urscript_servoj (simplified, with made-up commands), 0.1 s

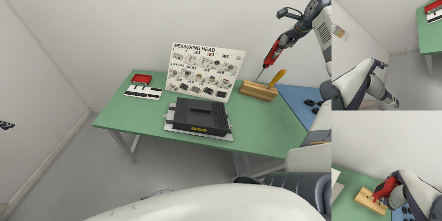R joints 102 65 -74 47 62 -78 19, 586 -708 265, 0 -1 -100, 75 -66 0, 36, tips 15 20 124, 24 71 125, 6 71 125, -11 43 56, -22 42 51. L joints 128 105 -104 129 75 -83 35, 396 455 188, 0 1 -100, -98 -20 0, 96, tips 15 12 123, 23 -106 124, 7 -106 126, -10 -41 66, -22 -39 59. Torso joints 621. Base. Head -13 49. Camera 127 -18 509, 64 -15 -76, -23 -97 0
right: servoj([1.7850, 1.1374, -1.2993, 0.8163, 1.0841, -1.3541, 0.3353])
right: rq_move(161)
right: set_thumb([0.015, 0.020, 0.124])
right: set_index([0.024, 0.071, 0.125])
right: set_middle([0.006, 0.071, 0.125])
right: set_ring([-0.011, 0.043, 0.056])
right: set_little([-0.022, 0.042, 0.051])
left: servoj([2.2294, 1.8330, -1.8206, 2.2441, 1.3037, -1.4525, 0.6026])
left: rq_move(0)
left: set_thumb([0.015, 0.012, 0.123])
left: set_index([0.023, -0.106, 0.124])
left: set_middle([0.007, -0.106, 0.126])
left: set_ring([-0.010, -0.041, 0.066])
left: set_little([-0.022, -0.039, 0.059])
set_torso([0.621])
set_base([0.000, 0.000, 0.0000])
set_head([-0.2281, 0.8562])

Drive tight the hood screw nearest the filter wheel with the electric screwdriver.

right: servoj([1.7484, 1.2330, -1.2853, 1.0296, 1.1072, -1.3966, 0.4249])
right: rq_move(200)
right: set_thumb([0.019, 0.060, 0.109])
right: set_index([0.021, 0.049, 0.118])
right: set_middle([0.005, 0.050, 0.117])
right: set_ring([-0.010, 0.042, 0.056])
right: set_little([-0.022, 0.041, 0.051])
left: servoj([2.2296, 1.8361, -1.8199, 2.2444, 1.3041, -1.4523, 0.6000])
left: set_little([-0.021, -0.039, 0.059])
set_base([0.000, 0.000, -0.0005])
